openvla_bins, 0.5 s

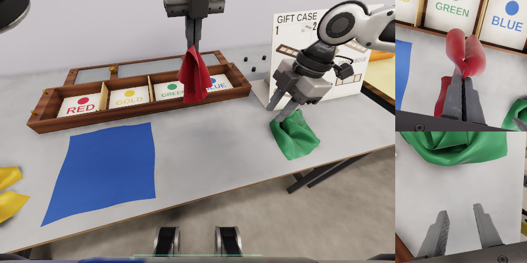R 212 -53 422, -17 64 75, 26 76 -59, 34. L -11 -206 372, -4 49 87, 97 -20 16, 2. Base. Head 0 52. Camera 414, 0 -61 -79

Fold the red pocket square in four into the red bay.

128 128 128 128 128 128 79 136 176 139 121 130 126 10 128 128 128 128 128
